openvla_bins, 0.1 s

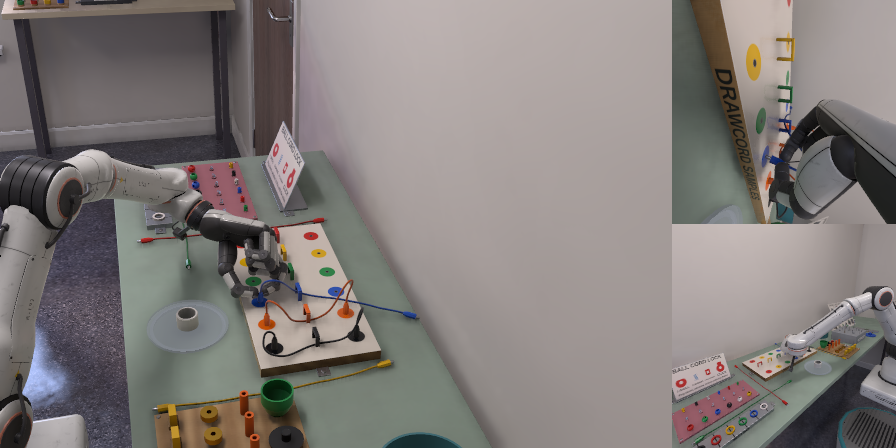R -146 144 1554, 29 90 -33, 94 -20 28, 0, tips 26 52 154, 26 78 157, 9 64 88, -14 62 79, -32 60 72. Base. Camera 1002, 4 -85 -53

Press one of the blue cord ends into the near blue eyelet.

128 128 128 128 128 128 1 128 128 128 128 128 128 128 128 128 128 128 128 128 128 128 128 128 128
